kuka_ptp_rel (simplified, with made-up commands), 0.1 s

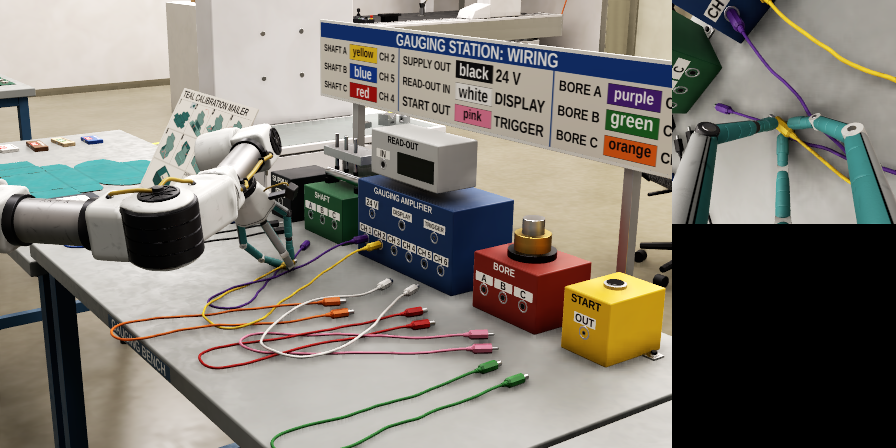R joints 105 48 -85 103 -103 65 27, 688 -74 864, 49 29 -82, -71 -42 -57, 14, tips 0 -15 199, 12 5 199, -11 4 199. Torso joints 184. Base. Camera 97 -1699 1447, 38 88 -28, 92 -39 -1

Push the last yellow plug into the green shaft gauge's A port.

PTP_REL {A1 0.58, A2 -0.06, A3 0.39, A4 -0.13, A5 0.61, A6 0.69, A7 -0.19}
GRIP(0.1)
